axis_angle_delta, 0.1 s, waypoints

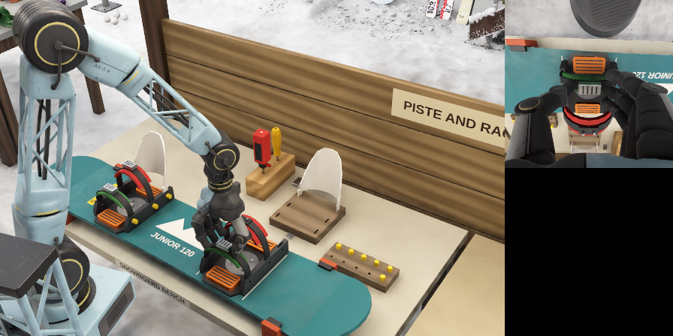R 386 -263 184, -2 2 -100, 30 95 1, 54, tips 0 -40 176, 30 37 178, 0 37 178, -30 37 178. Base. Camera -652 -810 1239, 75 33 -58, 36 -93 -6

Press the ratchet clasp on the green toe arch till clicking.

position: 0.0 0.2 1.6; gripper: 5.2; thumb: 0.0 0.2 0.0; index: 0.0 -0.1 0.0; middle: 0.0 -0.2 0.0; ring: 0.0 -0.1 0.0
base: 0.0 0.0 0.0
